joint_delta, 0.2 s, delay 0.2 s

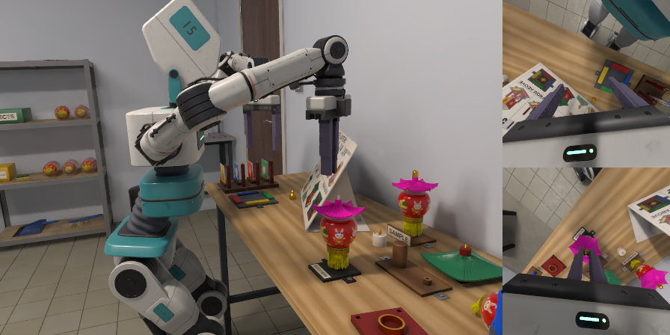R joints 127 56 -108 72 -74 109 -124, 481 -427 249, 0 0 -100, 65 76 0, 14. L joints 140 11 -108 96 138 -82 118, 353 -1 243, 0 0 -100, -71 71 0, 110. Torso joints 271. Base. Camera 286 -1256 443, 2 98 -22, 100 -3 -4

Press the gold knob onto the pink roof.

R464491498465481469451486 L500501500500500500500500 B500500500
